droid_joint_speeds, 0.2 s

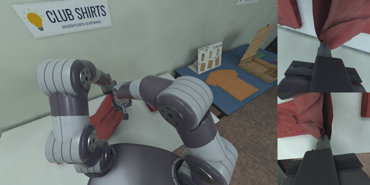R joints -54 16 16 98 -1 38 18, 320 162 294, 13 17 -98, 59 -81 -6, 3. L joints 10 3 28 110 2 16 -156, 462 259 278, 40 6 -91, -55 82 -19, 3. Torso joints 728. Base. Camera 18 13 840, 64 9 -77, 15 -99 0

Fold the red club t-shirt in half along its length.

[-0.05, 0.00, 0.00, -0.01, -0.04, 0.01, 0.07, 0.97, 0.04, -0.04, 0.01, 0.04, 0.11, -0.02, -0.14, 0.98, 0.000, -0.031, 0.042, 0.00]
